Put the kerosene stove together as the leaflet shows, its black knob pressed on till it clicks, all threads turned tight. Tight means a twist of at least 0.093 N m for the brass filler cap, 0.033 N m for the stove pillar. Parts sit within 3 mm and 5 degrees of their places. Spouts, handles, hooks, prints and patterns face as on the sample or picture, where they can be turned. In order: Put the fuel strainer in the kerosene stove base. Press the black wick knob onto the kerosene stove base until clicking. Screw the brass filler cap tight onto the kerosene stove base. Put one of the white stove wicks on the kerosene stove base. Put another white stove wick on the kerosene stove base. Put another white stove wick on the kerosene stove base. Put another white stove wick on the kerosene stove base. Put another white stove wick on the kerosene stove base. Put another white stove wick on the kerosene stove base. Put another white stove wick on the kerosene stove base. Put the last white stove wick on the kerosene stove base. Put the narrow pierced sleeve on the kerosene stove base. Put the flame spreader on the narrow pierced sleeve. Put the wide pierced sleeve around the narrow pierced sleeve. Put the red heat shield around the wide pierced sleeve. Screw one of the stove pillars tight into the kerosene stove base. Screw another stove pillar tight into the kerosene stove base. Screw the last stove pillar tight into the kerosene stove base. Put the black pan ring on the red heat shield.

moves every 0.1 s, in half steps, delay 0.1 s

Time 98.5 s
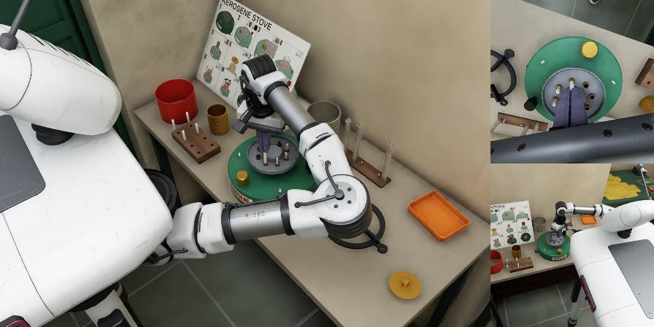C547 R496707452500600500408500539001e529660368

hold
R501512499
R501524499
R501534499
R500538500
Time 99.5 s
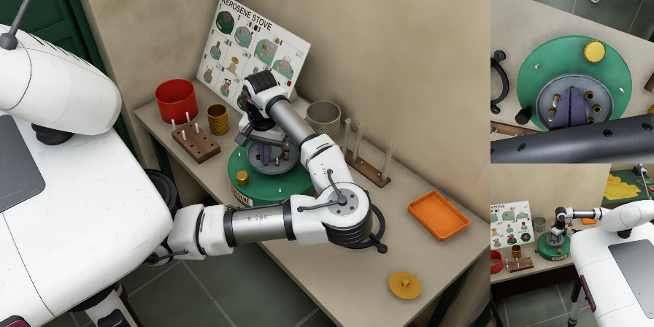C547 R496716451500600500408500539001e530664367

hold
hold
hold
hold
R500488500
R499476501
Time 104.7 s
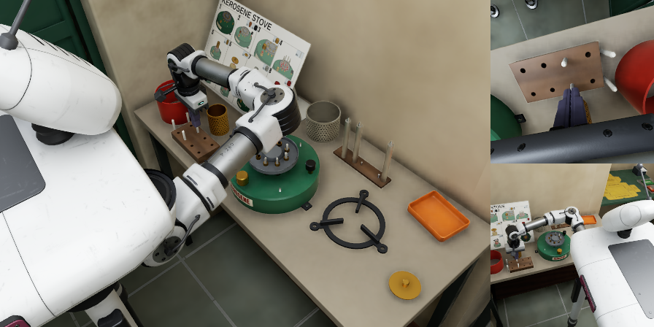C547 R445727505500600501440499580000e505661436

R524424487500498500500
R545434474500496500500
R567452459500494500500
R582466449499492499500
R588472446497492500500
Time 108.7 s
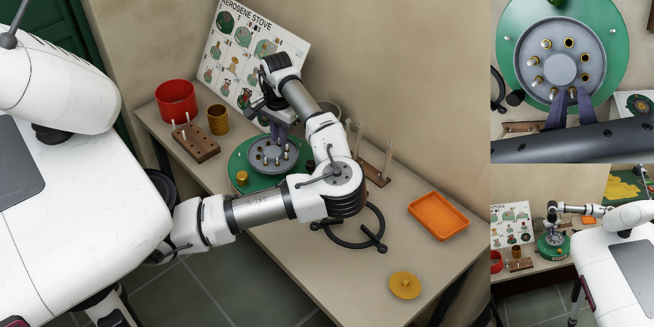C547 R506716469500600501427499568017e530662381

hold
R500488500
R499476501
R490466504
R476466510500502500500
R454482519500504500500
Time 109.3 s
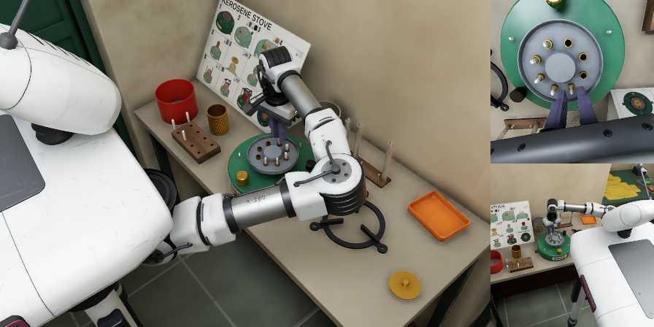C547 R505710469500600501427499568017e529659382

R431502528500504500500
R416512536500506500500
R409514540500508500500
R405514541500506500500
R405514541500506500500
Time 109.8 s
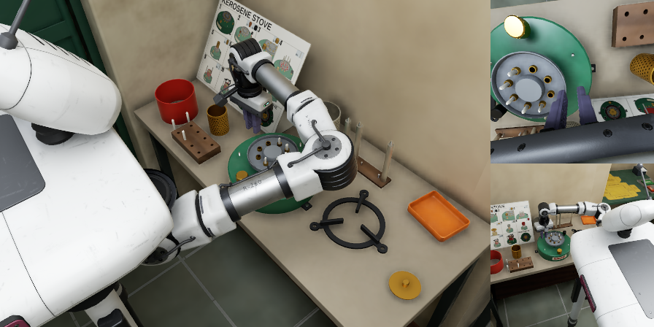C547 R484711478500600500431500572017e525657399

R405514541500508500500
R406514540501508501500
R406514540501506501500
R406514540500506500500
R405514541500506500500
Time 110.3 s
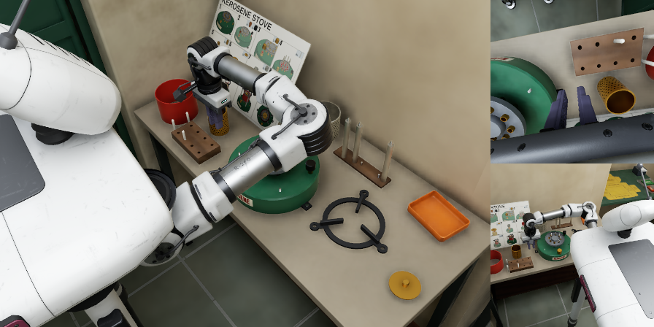C547 R458715489500600500436500577017e515656421

R409514540501506501500
R421514533501506501500
R438516527
R462520516500502500500
R485522507
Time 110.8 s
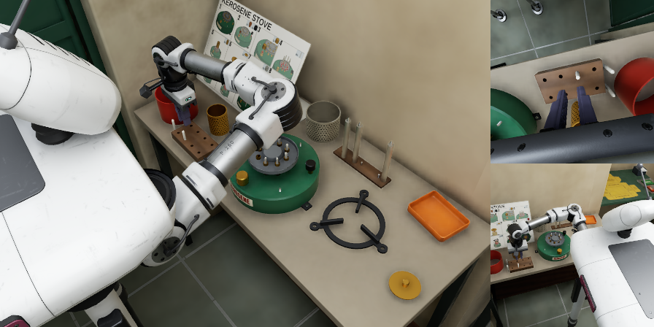C547 R437719498500600500439500580017e503658436

R499516501
R500504500
hold
hold
R501510499
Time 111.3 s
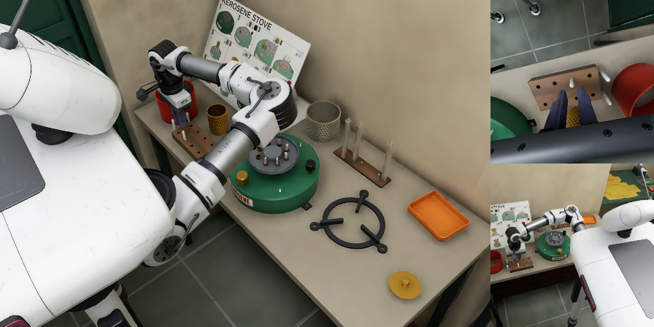C547 R436722498500600500440500580017e503659437

R501520499
R500532500
R500538500
R500534500
R500524500
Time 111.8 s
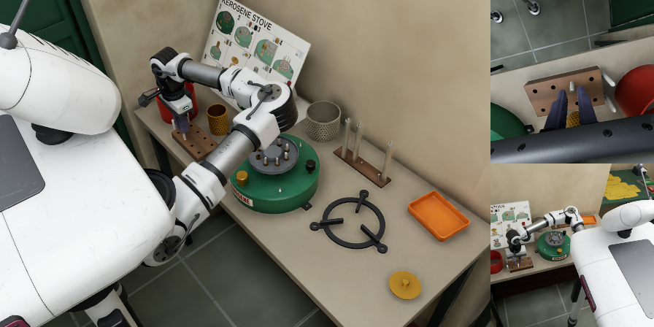C547 R436730498500600500440500580017e503662438

R500512500
hold
hold
R500500500500500500497
R500500500500500500496
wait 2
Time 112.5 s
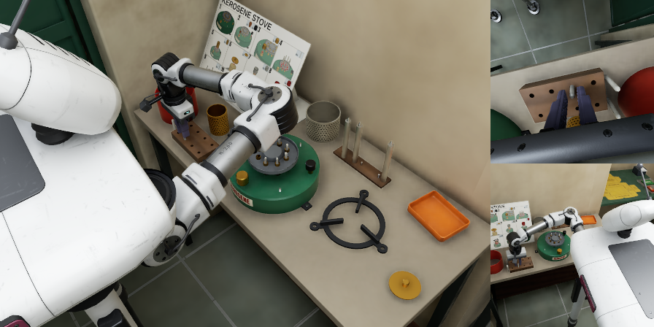C547 R436731498500600500440500580013e503663438

R500500500500500500497
hold
R500500500500500500497
hold
hold
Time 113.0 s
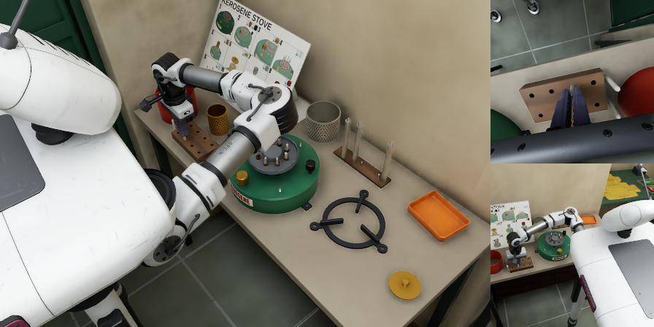C547 R436731498500600500440500580005e503663438

hold
hold
R500500500500500500496
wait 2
R500488500
R500474500
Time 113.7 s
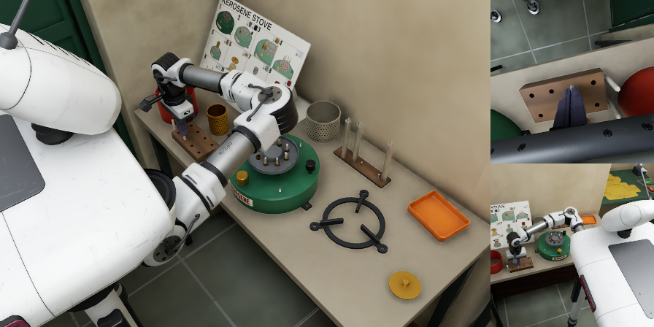C547 R436731498500600500440500580000e503663438

R503454497501502501500
R510442493
R529444478499506501500
R547456465499508499500
R566464452499512499500
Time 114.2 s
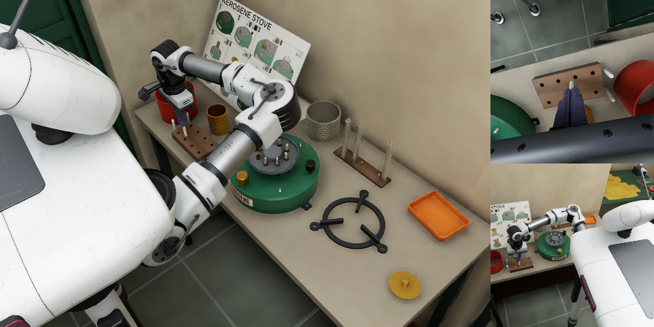C547 R440718495499600500443499582000e508656431

R575466445500514500500
R581466442500514500500
R579466441500514500500
R578466442500514500500
R578464442499514499500
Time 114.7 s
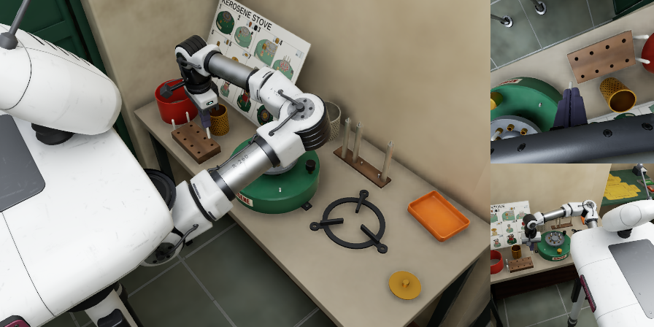C547 R463708478500600501454499589000e521651407

R578464442497514500500
R580466441497514500500
R580468443500516500500
R575468445500514500500
R561474454499512499500
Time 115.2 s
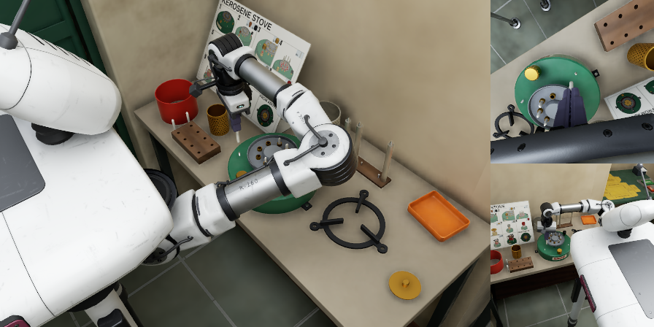C547 R485699463500600501467499594000e526650382

R547484465499508499500
R527500481
R513512493500502500500e500500486
R504512499
hold
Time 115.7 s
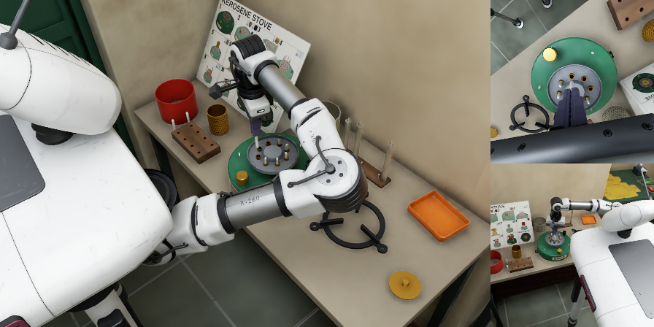C547 R492698458500600501471499596000e526650374

R500502500
hold
hold
hold
R499512501
R497524500
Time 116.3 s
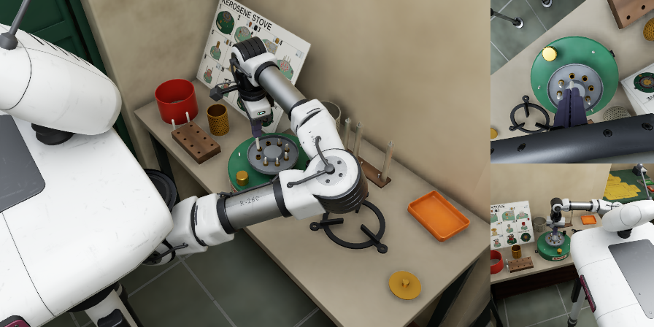C547 R492699458500600501471499596000e527650374

R497530500
R500530500
R500526500
R500518500
hold
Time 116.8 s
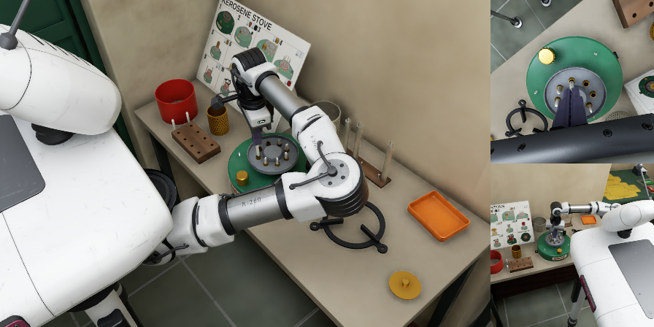C547 R491707458500600501471499596000e528653374

hold
hold
R500512500
R503524500
R503534500
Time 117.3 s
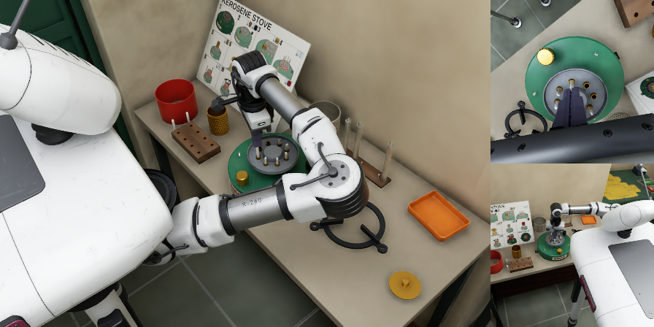C547 R491709458500600501471500596000e528655374

R501538499
R500530500
R500520500500500500517
hold
R500502500
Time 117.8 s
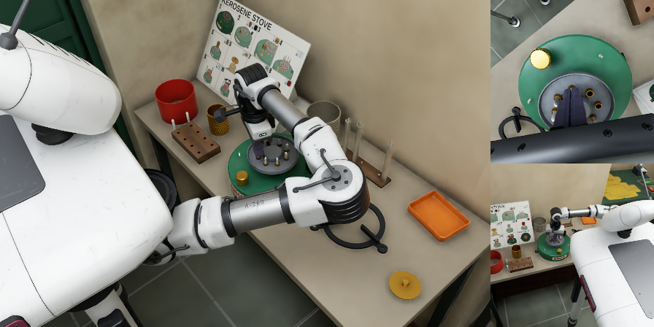C547 R492716458500600501471499596000e529658374

hold
hold
hold
hold
hold
R500486500
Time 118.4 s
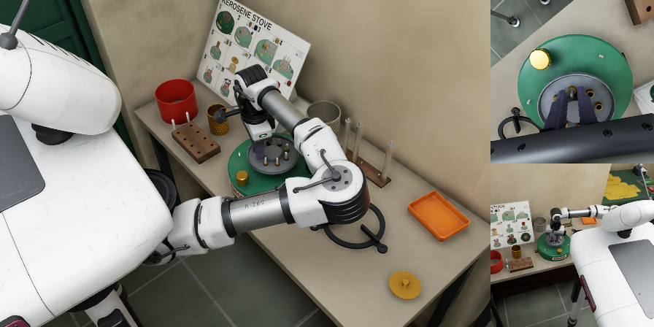C547 R492716458500600501471499596017e529658374

R499472501
R490466510500506500500
R481468520500512500500
R467482540500520500500
R452500556500530500500
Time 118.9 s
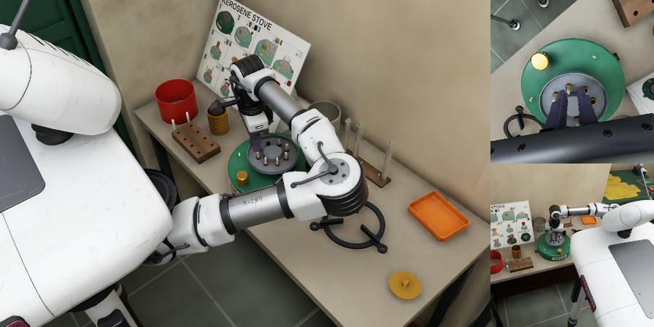C547 R489709461500600501477499597017e527653380

R442508566500534500500
R438510570500536500500
R438508570500538500500
R439508572501538501500
R439508572501538501500e468510588
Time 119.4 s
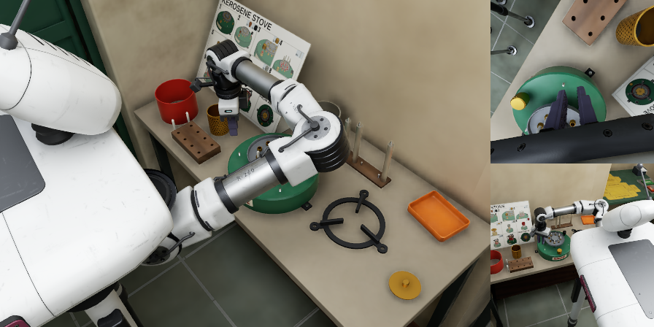C547 R471711481500600500514500599017e520649405

R438510570500538500500e468524588
R438510570501538499500e459520588
R436508572503536500500e453508580
R438508570501536501500e448500575
R438510570501538501500e442500572
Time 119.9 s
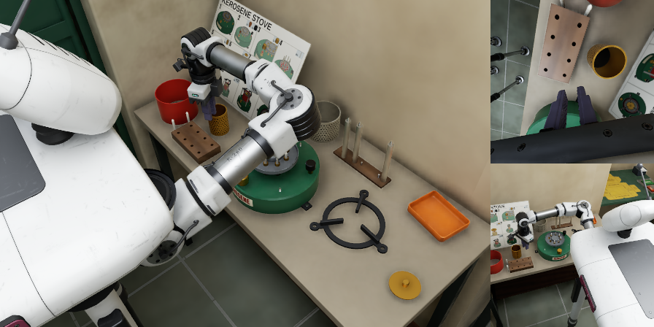C547 R454714500500600500547500588017e509652428

R438510570501538499500e439506569
R439508569501536499500e436510566
R446510562501532501500e442508555
R457512550501526501500
R474518530503516500500
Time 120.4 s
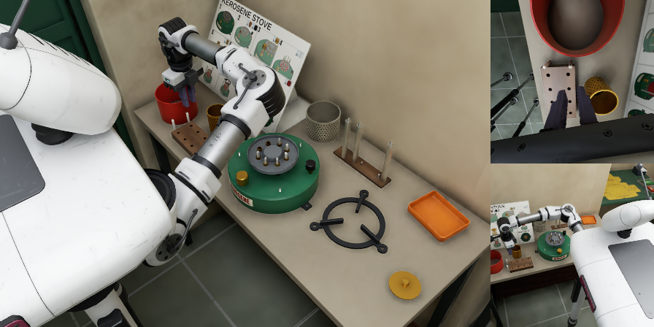C547 R439716516499600500571501571017e492654444

R490522513501506499500
R499516504500502500500
hold
hold
hold
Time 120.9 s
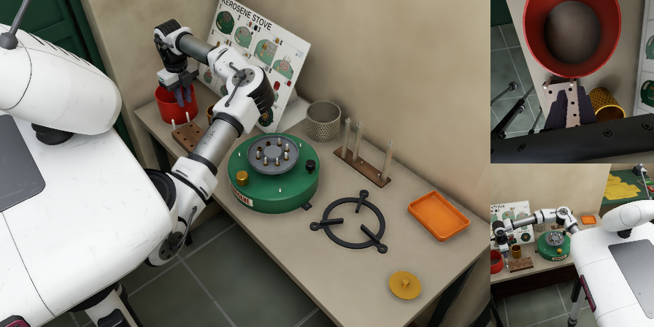C547 R437720519500600500575500567017e491656446

hold
R500512500
R500524500
R501538499
R501546499
R500542500
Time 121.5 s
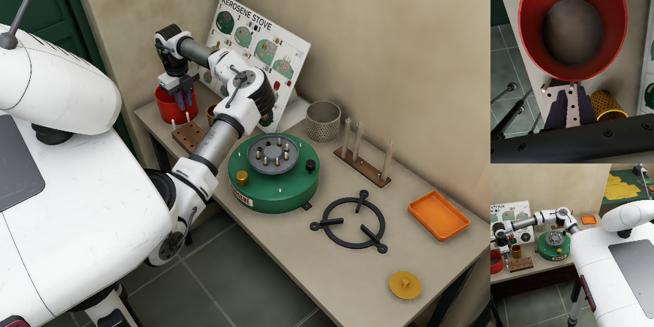C547 R437727519500600500575500567017e492660447

R499530499
R499516499
R500506500
hold
R500500500500500500497
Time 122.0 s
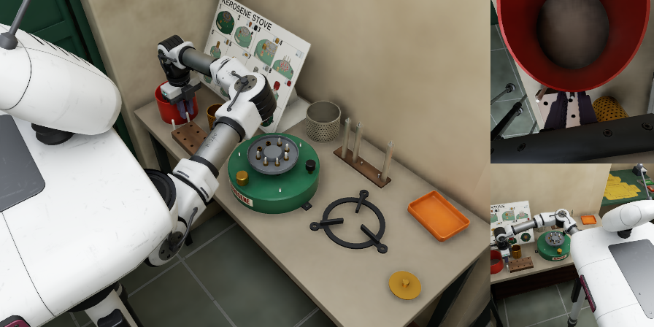C547 R437731519500600500575500567017e492662447

R500500500500500500496
hold
R500500500500500500497
hold
R500500500500500500497
hold
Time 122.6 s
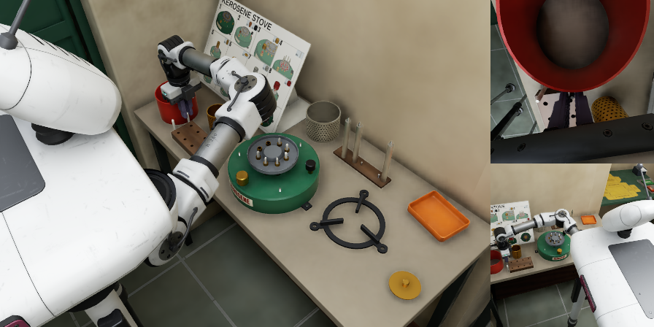C547 R437731519500600500575500567005e492662447

hold
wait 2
R500486500
R500470500
R500442500
R501420499
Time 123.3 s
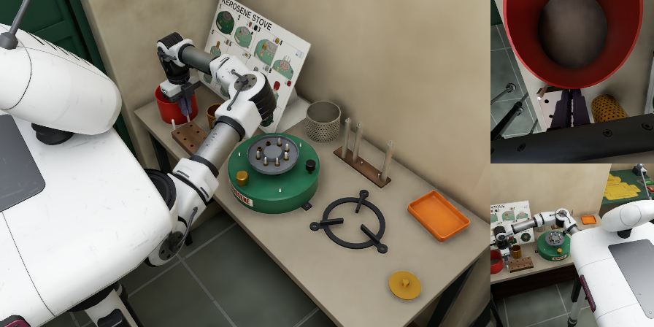C547 R437727519500600500575500567005e491658446

R508410494500502500500
R518414487500506500500
R539436468500512500500
R558460451500516500500
R575476439500520500500e568500438
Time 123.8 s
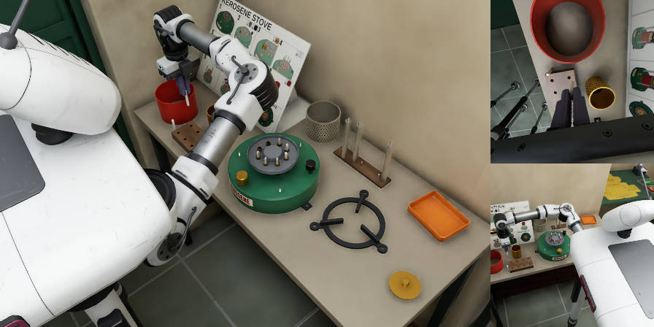C547 R445705512500600501580500561005e497648438

R582482435500524500500e572510431
R584486433499524501500
R585486432497524500500
R584484431499524499500
R582484432500524500500
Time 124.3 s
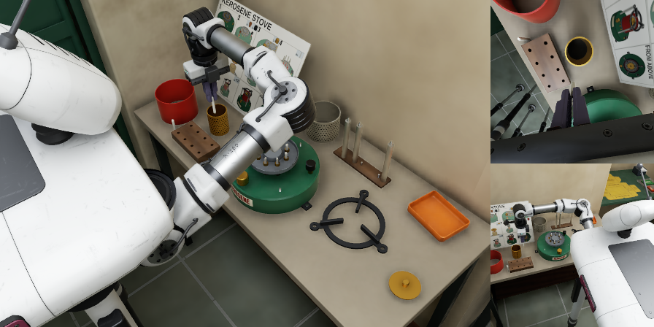C547 R466701496500600501590500543005e515647416

R584486433499524501500
R585486432497524500500
R582484432499524499500
R579484435500524500500
R568490444499520501500
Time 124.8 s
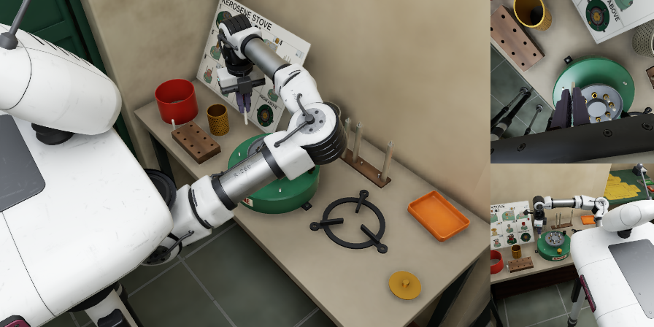C547 R488697478500600501598500522005e523645391

R553496457497514500500
R532506475499508499500
R514516488
R504514496500502500500
hold
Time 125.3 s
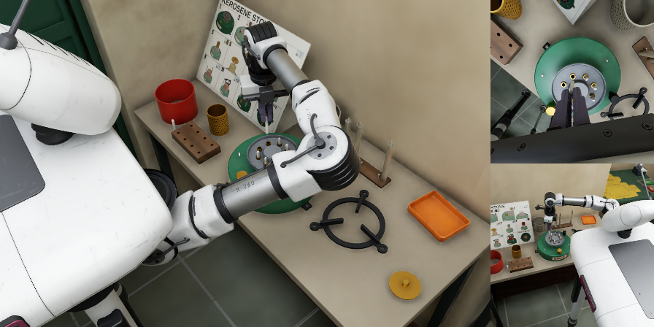C547 R498698470500600500599500512005e525646382

hold
hold
R501512501
R501524501
R501530501
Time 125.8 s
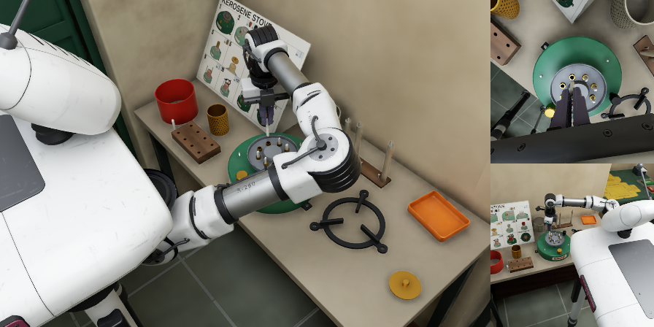C547 R499701470500600500599500512005e525647383

R500530500
R500526500
R500518500
hold
R500502500
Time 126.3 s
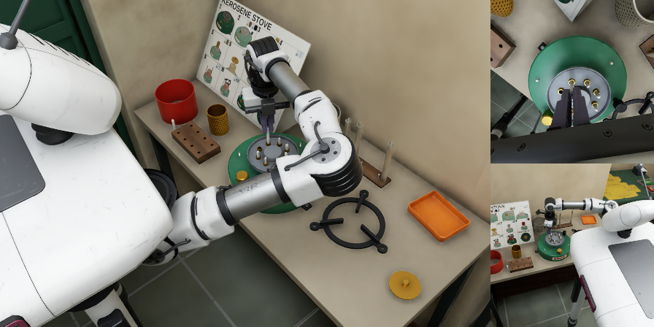C547 R499707470500600500599500512005e526649383

hold
hold
R500510500
R499524499
R499534499
R500538500
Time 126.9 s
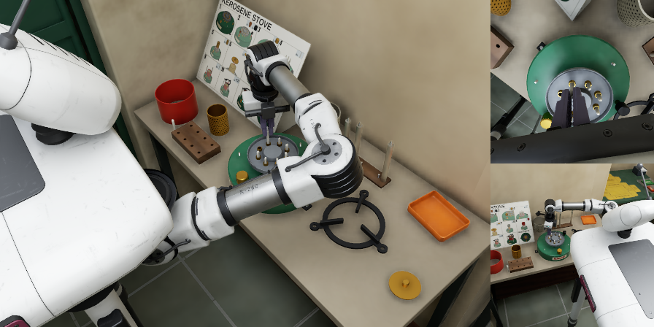C547 R499712470500600500599500512005e526651383

R500532500
R500520500500500500512
R500508500
R500502500
hold
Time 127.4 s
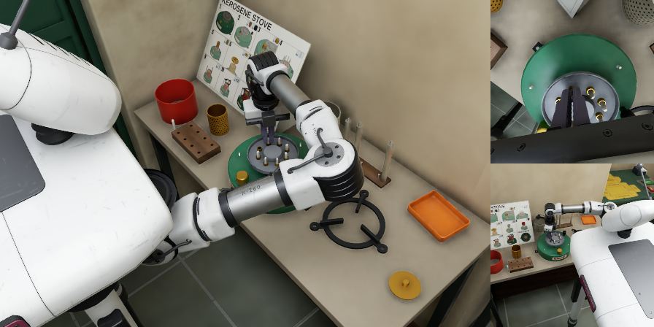C547 R499716470500600500599500512017e527653383

hold
R500500500
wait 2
R500486500
R499472501
R490464507500496500500
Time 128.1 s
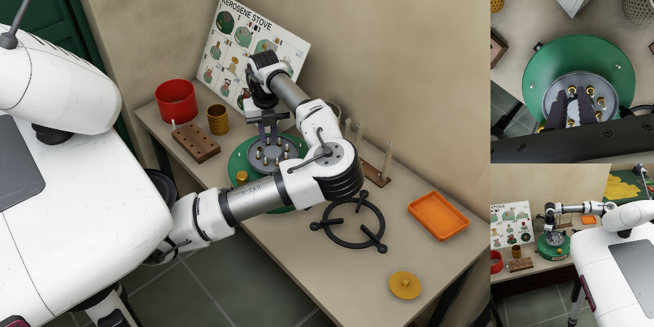C547 R498712470500600500599500512017e527652383

R475468515500488500500
R454482528500478500500
R436500538500470500500
R423508545500466500500
R419510550500464500500
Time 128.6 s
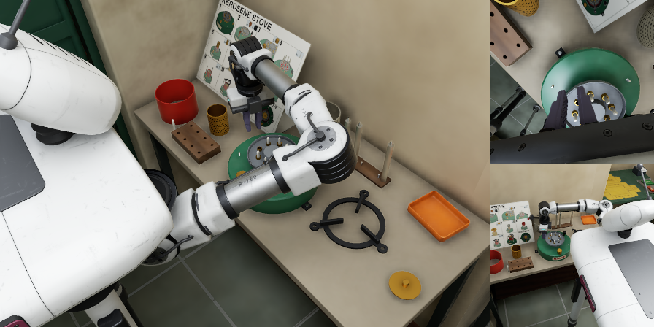C547 R485710478500600500594500533017e524651396

R417510548500462500500
R417510548500462500500
R417508548500462500500
R417508548501462501500
R417510548501464501500
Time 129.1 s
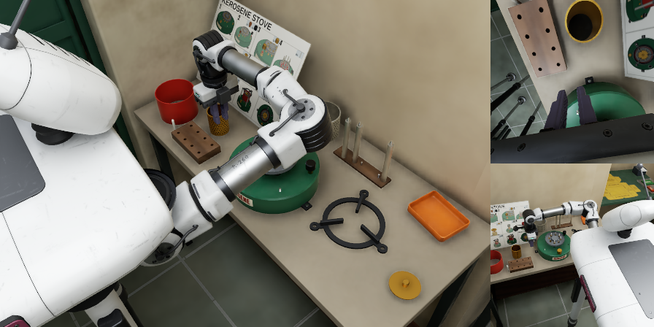C547 R462712491500600500577500564017e516653418

R419510550500464500500
R416508550500462500500
R416508550501462501500
R417510548503462500500
R420510548503464500500
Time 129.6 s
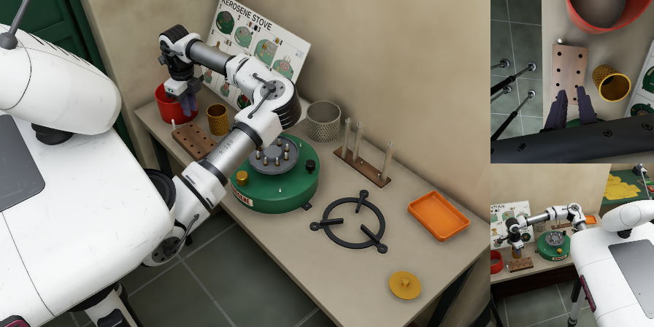C547 R439715504500600500549500587017e501657438

R429510542500468500500
R443512534500474500500
R466518520501484501500
R486522509501494501500
R497514503
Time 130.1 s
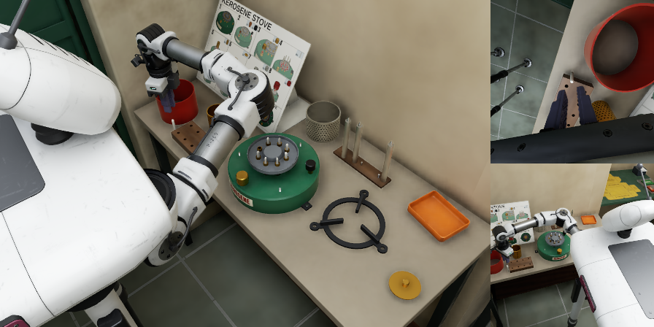C547 R427719512499600500531500595017e491660447

hold
R500500500
hold
R500502500
R500512500
R501524499
R501538499
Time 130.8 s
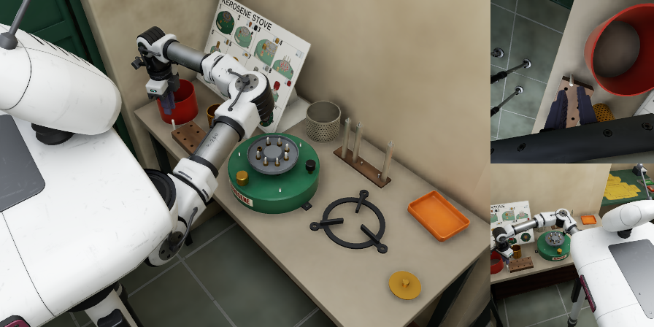C547 R427722512499600500531500595017e491662447

R500546500
R499542499
R499532499
R500516500
hold
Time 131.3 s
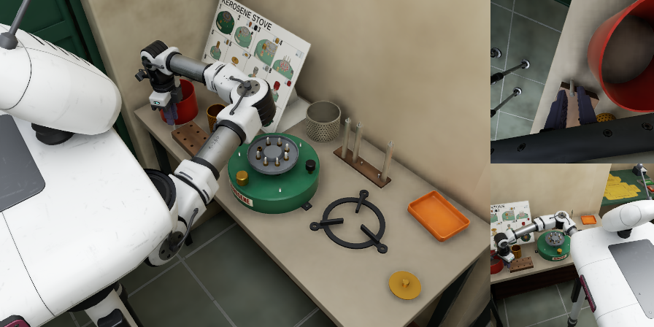C547 R427731512499600500531500595017e492666448

hold
R500500500500500500497
R500500500500500500496
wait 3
R500500500500500500497
hold
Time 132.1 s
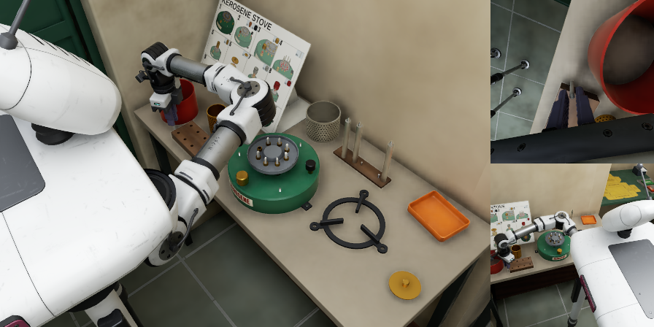C547 R427731512499600500531500595010e492666448

R500500500500500500497
hold
hold
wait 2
R500488500500500500496
R500474500
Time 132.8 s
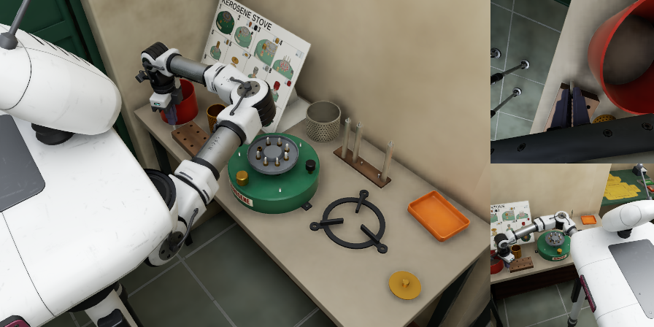C547 R427730512499600500531500595000e492666448

R503454497
R510442493
R528448480
R550460465
R568466452
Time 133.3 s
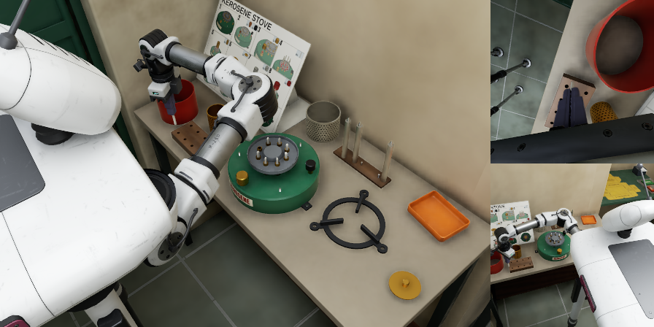C547 R431719508499600501531500595000e497659442

R577470446e564488437
R580470443e564494431
R581470442e559488424
R582470440e554486421
R581470442
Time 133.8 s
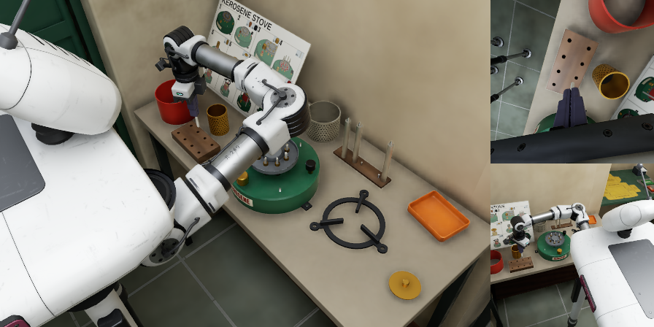C547 R454709492499600501531499595000e514656422

R581470445
R581470442
R581470442
R581470442
R580472443
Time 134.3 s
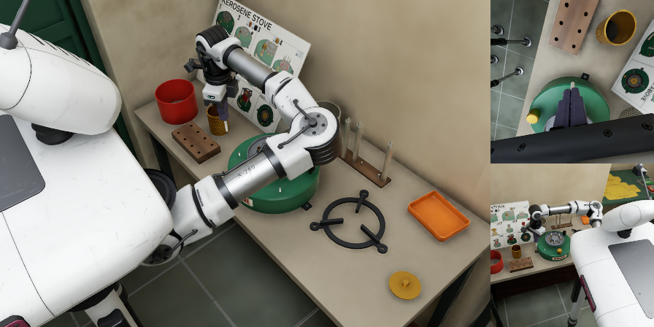C547 R477701476499600501531499595000e524654399

R577474446
R564478454
R549486464
R528502480
R513514493
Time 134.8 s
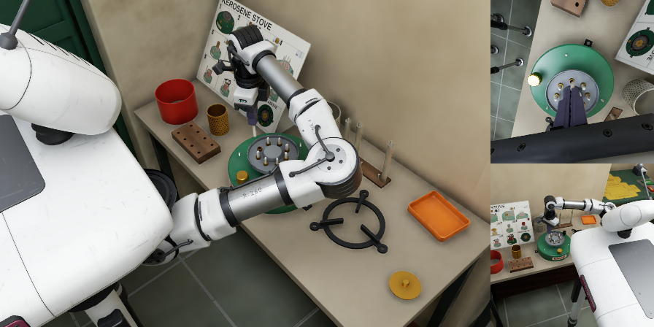C547 R492697465499600501531499595000e528655383

R504512499
hold
hold
R499512499
R499524499
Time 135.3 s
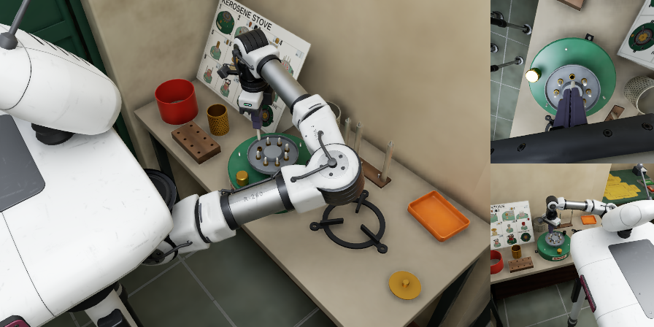C547 R492699465499600501531500595000e528656382

R501530499
R501530499
R499526499
R499518501
R500508500
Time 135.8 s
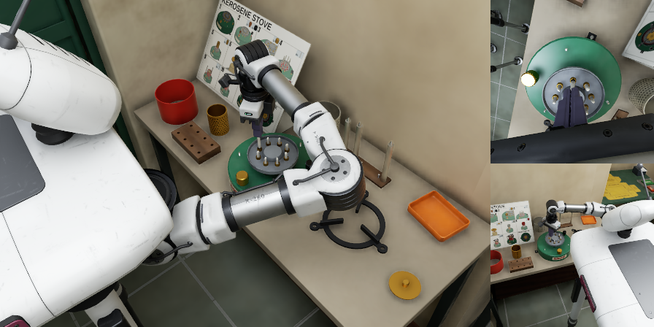C547 R492706465499600501531500595000e529659382

hold
R500500500
hold
R500502500
R500510500
